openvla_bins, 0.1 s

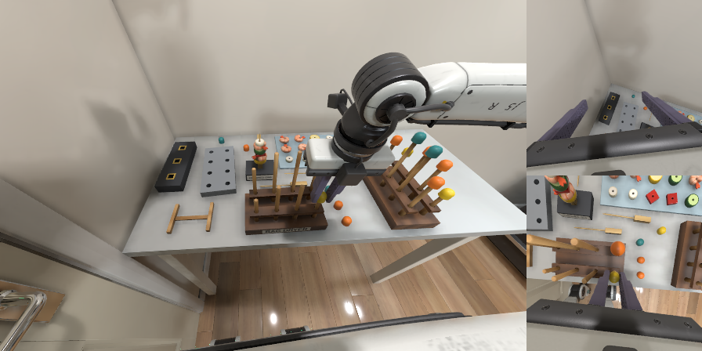R 138 49 415, -1 56 83, 100 0 1, 23. L -216 -341 281, -30 20 93, 85 -38 36, 128. Camera 459, 0 -68 -74

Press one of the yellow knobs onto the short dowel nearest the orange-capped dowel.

128 126 126 129 128 129 80 128 128 128 128 128 128 255
